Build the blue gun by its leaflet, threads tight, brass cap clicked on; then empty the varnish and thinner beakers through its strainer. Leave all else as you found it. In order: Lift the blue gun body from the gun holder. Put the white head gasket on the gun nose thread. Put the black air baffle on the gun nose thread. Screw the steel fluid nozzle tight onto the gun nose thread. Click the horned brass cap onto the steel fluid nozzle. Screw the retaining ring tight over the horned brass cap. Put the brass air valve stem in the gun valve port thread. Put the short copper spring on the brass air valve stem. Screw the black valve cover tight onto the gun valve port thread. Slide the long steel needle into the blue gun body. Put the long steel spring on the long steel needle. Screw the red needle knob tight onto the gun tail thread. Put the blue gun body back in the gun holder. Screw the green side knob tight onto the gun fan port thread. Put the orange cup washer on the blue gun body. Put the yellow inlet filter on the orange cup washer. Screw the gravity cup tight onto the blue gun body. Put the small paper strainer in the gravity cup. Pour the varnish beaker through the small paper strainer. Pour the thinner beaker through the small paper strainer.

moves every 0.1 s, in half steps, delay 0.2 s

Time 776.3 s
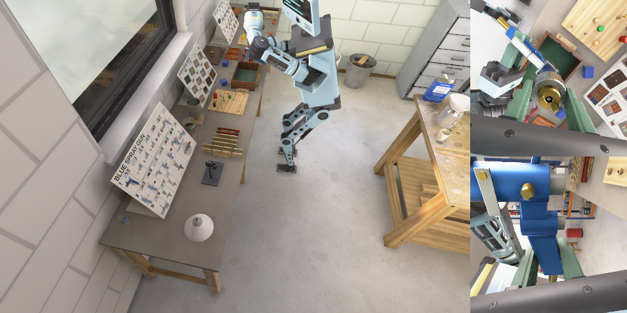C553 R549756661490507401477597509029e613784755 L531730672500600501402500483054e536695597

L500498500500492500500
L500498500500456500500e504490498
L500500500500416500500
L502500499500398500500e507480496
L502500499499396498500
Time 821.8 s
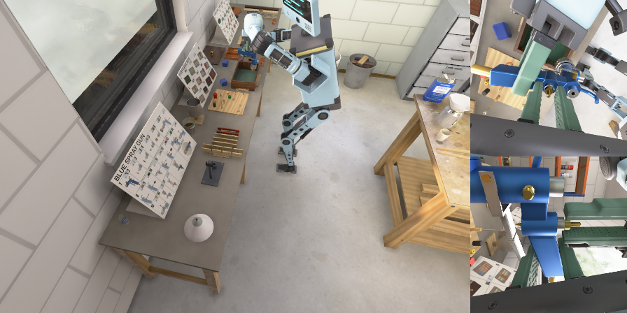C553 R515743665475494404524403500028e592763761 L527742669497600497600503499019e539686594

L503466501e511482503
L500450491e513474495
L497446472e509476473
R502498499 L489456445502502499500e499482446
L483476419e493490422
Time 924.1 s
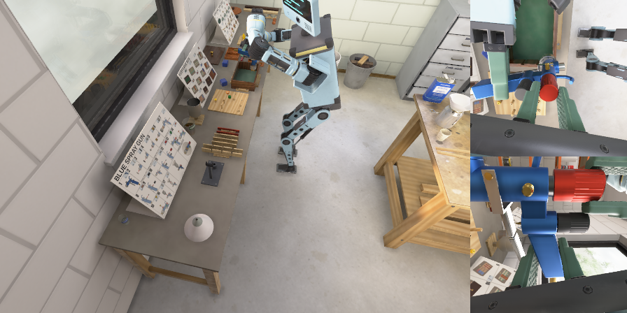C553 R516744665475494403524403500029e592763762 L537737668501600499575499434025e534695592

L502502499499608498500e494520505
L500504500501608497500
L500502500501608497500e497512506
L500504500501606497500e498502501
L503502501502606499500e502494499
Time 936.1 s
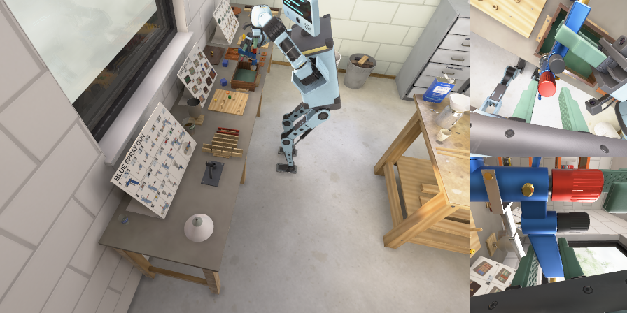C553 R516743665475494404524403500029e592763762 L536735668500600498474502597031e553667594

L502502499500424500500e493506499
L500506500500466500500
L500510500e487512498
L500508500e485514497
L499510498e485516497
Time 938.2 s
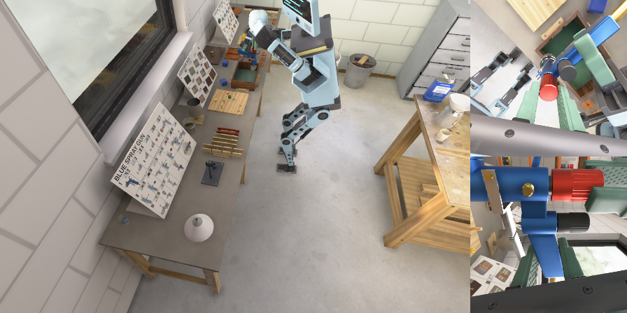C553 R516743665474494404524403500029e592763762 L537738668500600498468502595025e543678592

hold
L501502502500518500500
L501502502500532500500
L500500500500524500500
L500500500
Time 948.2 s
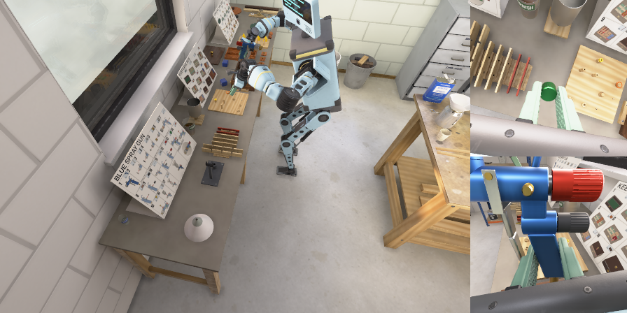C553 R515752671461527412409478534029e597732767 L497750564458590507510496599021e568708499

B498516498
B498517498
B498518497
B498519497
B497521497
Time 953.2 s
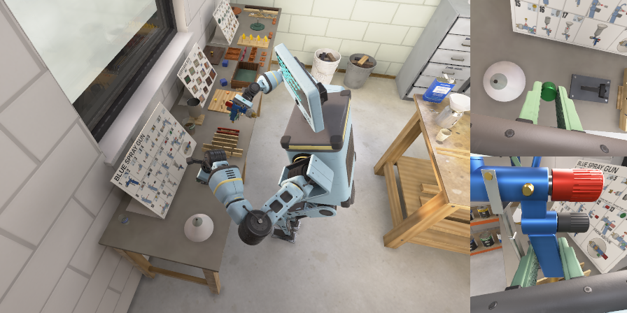C553 R497752508444527421417478551029e596732589 L459750406460590515529496596021e517708331

B495538494
B495537495
B495536495
B495535495
B496534495
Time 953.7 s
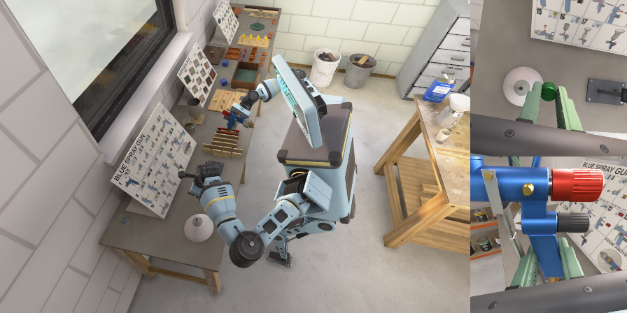C553 R493752491443527423418478553029e594732570 L453750390461590516531496595021e510708313

B496534495
B496533495
B496532495
B496531495
B496531495
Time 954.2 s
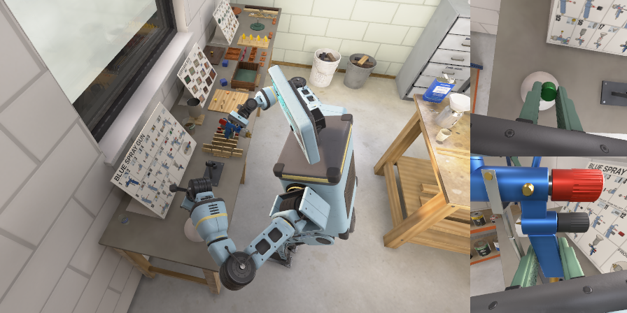C553 R490752476442527424419478554029e592732552 L448750376461590517532496595021e502708297

B496529496
B496529496
B496528496
B497526496
B497525496
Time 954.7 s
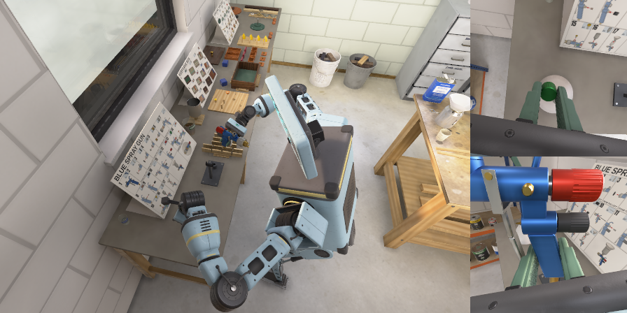C553 R486752463440527425420478555029e590732537 L443750363461590518534496594021e496708283

B497525496
B497523496
B497522497
B497521497
B497520497
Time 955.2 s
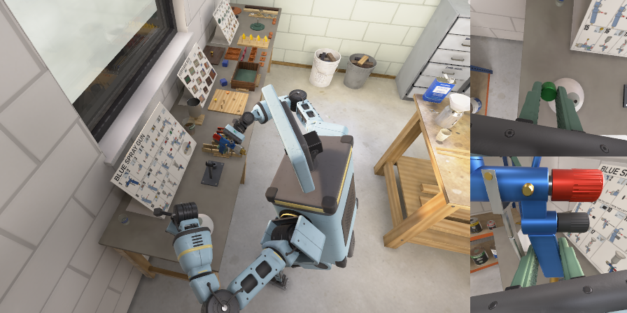C553 R483752451439527425421478557029e588732524 L438750352461590518535496593021e490708272

B497519497
B498518498
B498516498
B498515498
B498514498
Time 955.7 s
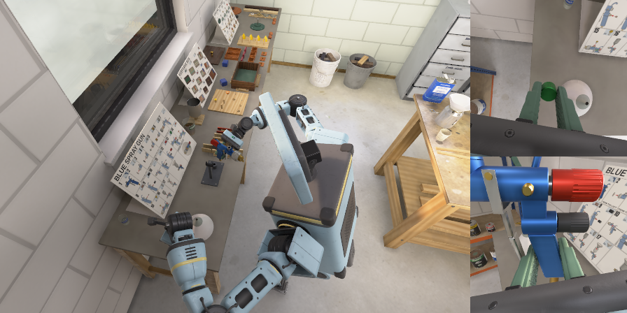C553 R481752442438527426421478557029e586732514 L435750344462590519536496593021e486708263

B498512498
B499511498
B499510498
B499509499
B499507499
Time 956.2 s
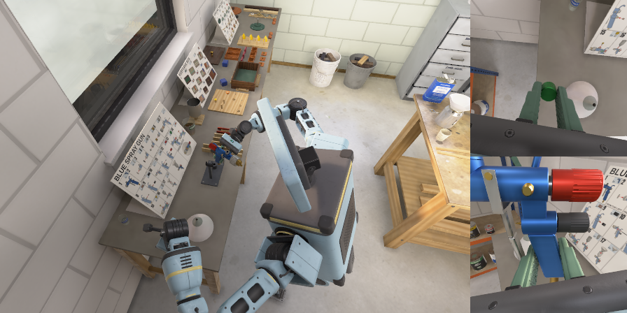C553 R479752438438527426422478558029e585732508 L433750340462590519537496593021e483708258

B499506499
B499504499
B500503500
hold
hold
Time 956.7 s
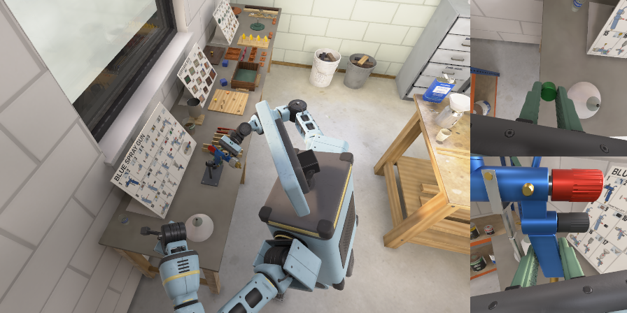C553 R479752435438527427422478558029e584732505 L432750337462590519537496593021e482708255

hold
hold
hold
hold
R479496520499514498500
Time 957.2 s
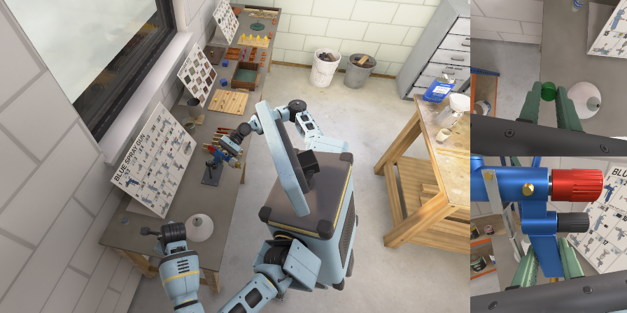C553 R479752435438527427422478558029e584732505 L432750337462590519537496593021e482708255

R457492543501526497500
R447490555502532495500
R446494557500534496500
R446496562501536497500
R449500563501536497500
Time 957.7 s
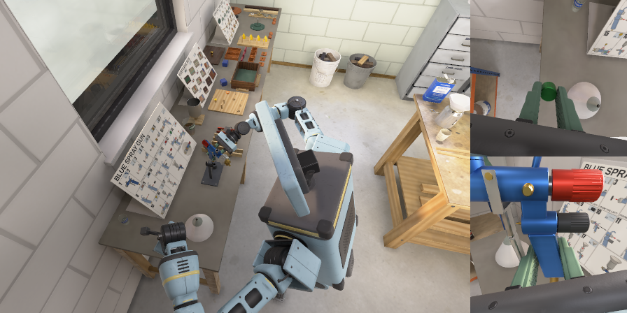C553 R468752446424530443436479574029e581724505 L432750337462590519537496593021e482708255

R456508563500536500500
R467520562500536500500e467424479
R492534554500536500500
R514546540500536500500
R534552525501536502500
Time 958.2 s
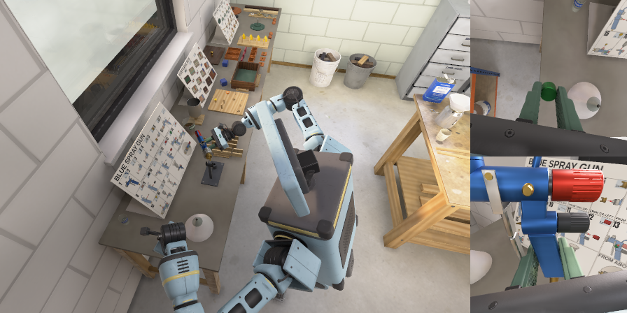C553 R459758463409532475467478592029e573704500 L432750337462590519537496593021e482708255

R541552515499536503500e486500494
R546556510499536503500e492534506
R545560508499536503500e495556512
R540558508500536504500e490574512
R535562507500534504500e489590510
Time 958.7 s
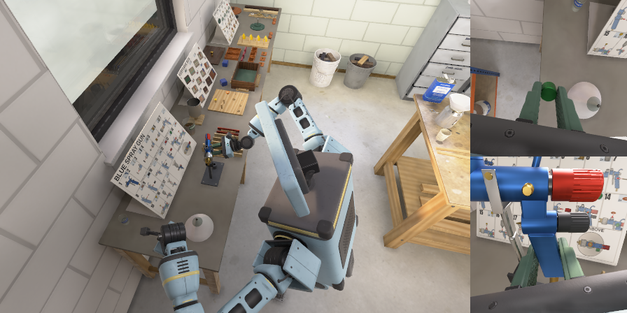C553 R468772467405530504497477597029e569706499 L432750337462590519537496593021e482708255

R523556506500528504500e488588504
R513552504499520503500e491576500
R505538502497510504500e495554498
R502528499e503536501
R502514499
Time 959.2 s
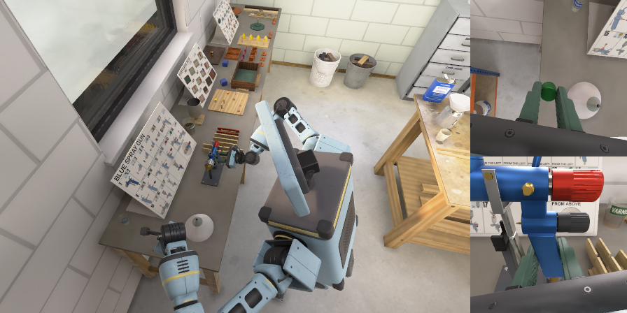C553 R474787469408528526520477595029e567726501 L432750337462590519537496593021e482708255

hold
hold
R488500504501498506500e502518499
R478502509504498512500e504534498
R476504510505498513500e500538496
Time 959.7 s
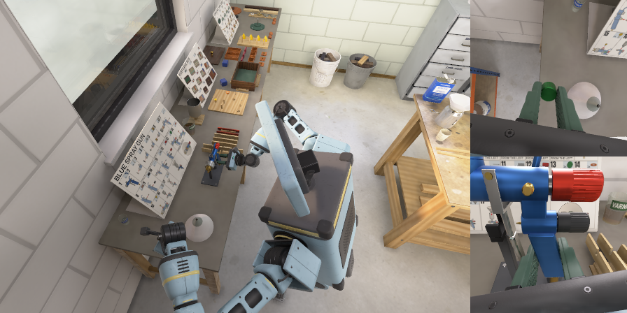C553 R472790469407525526520477595029e567730501 L432750337462590519537496593021e482708255

R478502509504498512500e500532496
R485506506e501526497
R490504503e504518498
R496502500
hold
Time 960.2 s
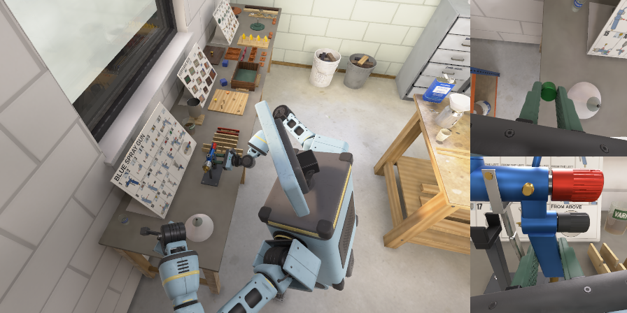C553 R468791471405519526521476595029e568737500 L432750337462590519537496593021e482708255

hold
hold
hold
R502498499501500506500
R504500500501500511500
R506502499501500511500
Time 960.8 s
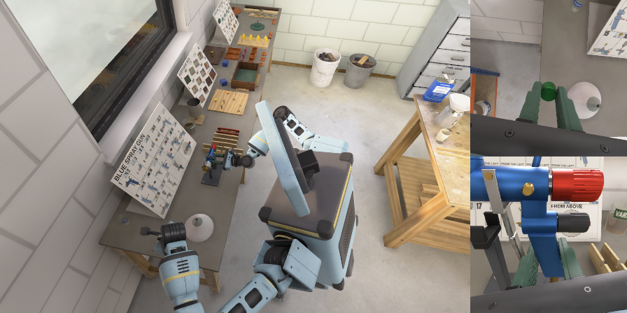C553 R468792471405516525521475595029e568738500 L432750337462590519537496593021e482708255

R506500499502502512500
R508500498503502519500
R510500497503500523500
R508502498502500517500
R504504498500500509500
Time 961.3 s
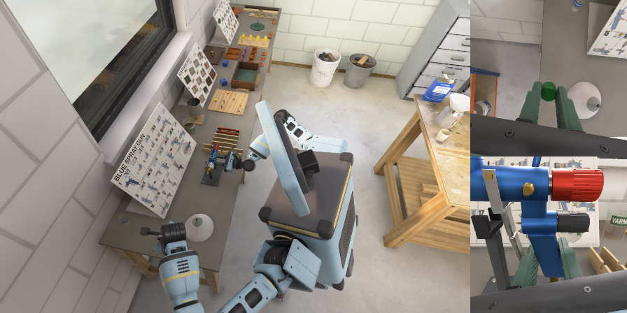C553 R470792471403500526525476594029e568745498 L432750337462590519537496593021e482708255

R502502499
hold
R504498498
R506498499
hold
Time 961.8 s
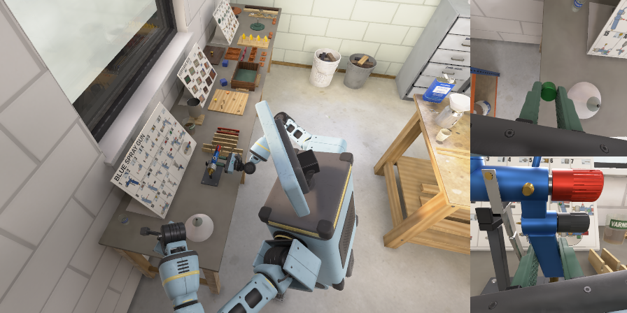C553 R470793470403498526526476594029e568747498 L432750337462590519537496593021e482708255

R504500498497500495500
R500500500495500487500e498480505
R496500500494500480500
R491502500492500477500
R489502501492500477500
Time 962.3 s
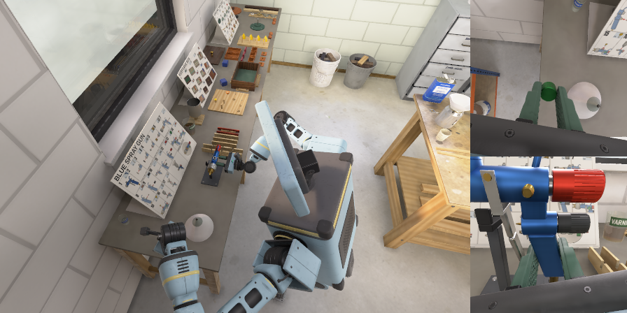C553 R469793471404508526523475594029e568744499 L432750337462591519537496593021e482708255

R492502502494500485500
R496502500496500493500
R497502499
R497502499
hold
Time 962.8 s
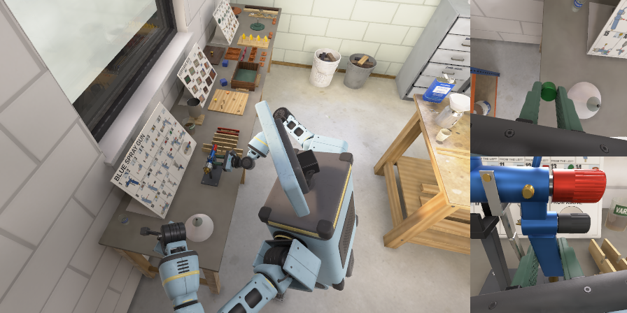C553 R468794471405519526521476595028e567740499 L432750337462590519537496593021e482708255

hold
hold
R500504500
R500512500
R500516500
R500514500
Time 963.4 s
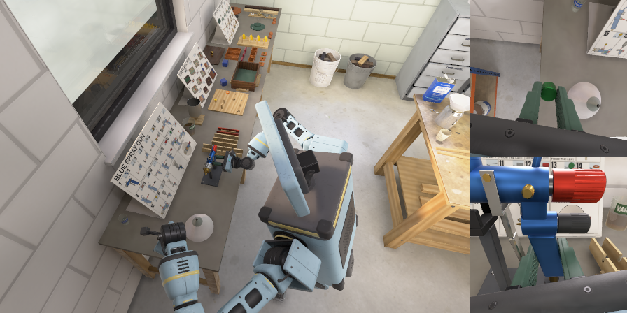C553 R468797471405519526521476595028e567741499 L432750337462590519537496593021e482708255

R500514500e503518496
R499514498501498502500e507522496
R502508499
hold
hold
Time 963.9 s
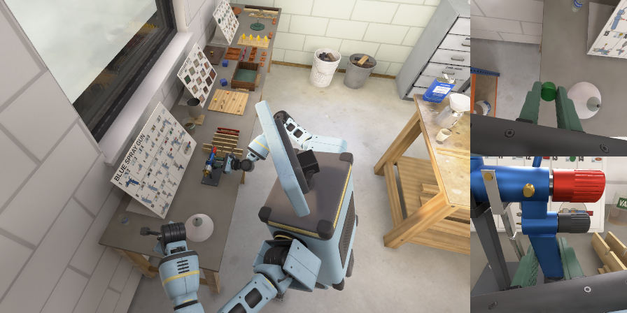C553 R467800471405518526521475595029e568745498 L432750337462590519537496593021e482708255

R502504499500500500512
hold
hold
hold
R512496498 L495502516498504505500
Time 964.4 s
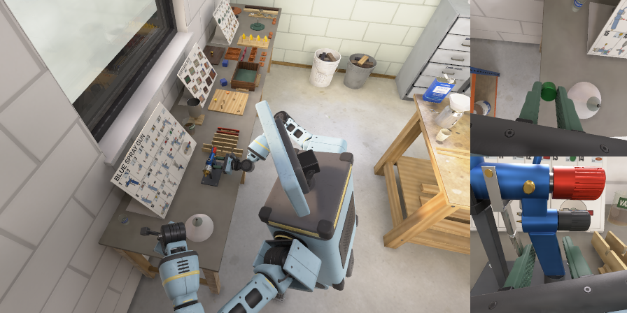C553 R468800471405518526521475595040e568746498 L432750337462590519537496593021e482708255

R538492491 L485508544499510516500
R556490487 L481512571500516522500
R561488484e537494515 L484514591502520526500
R555486485e532492513 L492514601508524528500
R543484487496498502500e531492511 L501516606511524526500
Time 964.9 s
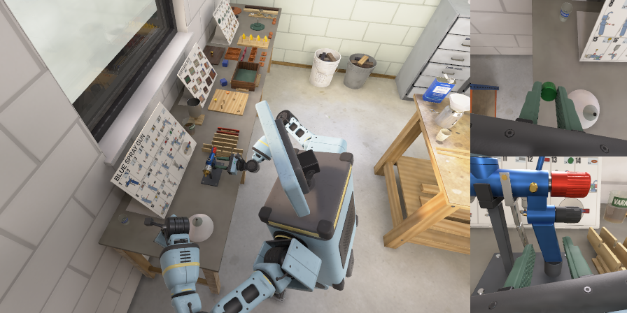C553 R480798468405519526521475595040e575745501 L429753354450583525549503587021e476706263

R524474490490494503500 L509514608516524523500
R499460498480488506500 L519512610520524521500e471504549
R484446504475482508500 L525508604525522518500e475510547
R484432508473478509500 L530504601529520517500
R493422508472474508500 L534502591530516514500
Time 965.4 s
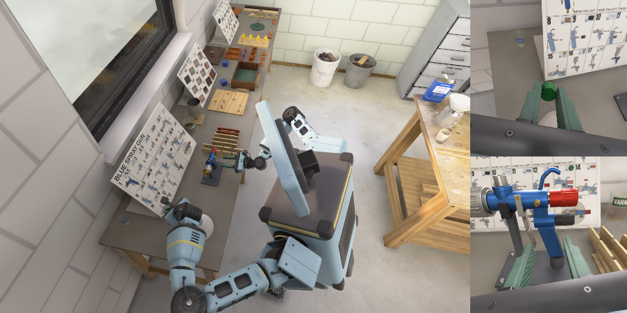C553 R482788467402517513511491599040e584740504 L433757383444565550566499575021e467706277

R503410510477472508500 L536496583532514510500
R515408512480470506500e580460506 L534492570534510509500
R527404513483466502500 L529488559536508508500
R531422511490472498500 L521488541530504505500
R523458506496484497500 L513494520517502502500
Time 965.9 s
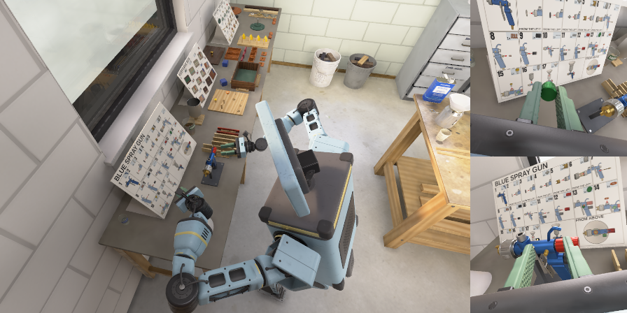C553 R485763470402512483484511598040e604730506 L442755402445542572574484565021e462717286

R512480501499492498500 L504496507510500502500
R507488501 L499498503507500501500
R508488503500496500500 L501498502
R510488502501494497500 L502496504504498500500
R510488502501496497500 L502496504505498502500
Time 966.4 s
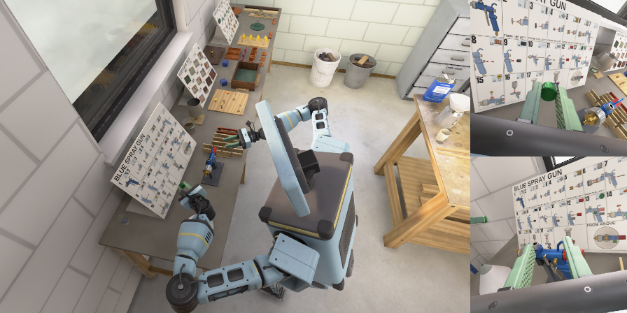C553 R489758471404514476477512597040e613728506 L443754404445535576574479564021e462722287

R510486502500496500500 L502498504505500502500e499502503
R510488502499496498500 L501500502504500500500
R510488502501496497500 L502498504504500500500
R509486500502494499500 L502496504507498501500
R508490498499494498500 L502498504
